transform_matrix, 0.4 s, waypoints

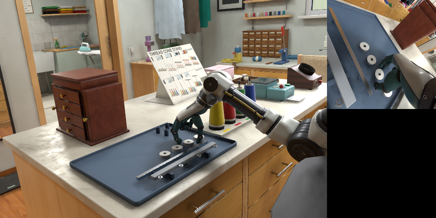R 545 -315 20, 0 -1 -100, 92 38 0, 49, tips 15 15 124, 23 79 125, 7 79 125, -10 40 66, -22 39 60. Base. Camera 65 473 416, 56 -77 -29, -82 -57 -7
matrix: -0.383 0.924 0.001 0.545 0.924 0.383 -0.008 -0.315 -0.008 -0.002 -1.000 0.020; gripper: 0.049; thumb: 0.015 0.015 0.124; index: 0.023 0.079 0.125; middle: 0.007 0.079 0.125; ring: -0.010 0.040 0.066; little: -0.022 0.039 0.060
base: 0.000 0.000 0.000

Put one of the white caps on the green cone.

matrix: -0.383 0.924 0.004 0.545 0.924 0.383 -0.009 -0.314 -0.009 0.000 -1.000 0.019; gripper: 0.040; thumb: 0.015 0.020 0.124; index: 0.023 0.074 0.125; middle: 0.007 0.074 0.125; little: -0.021 0.039 0.060
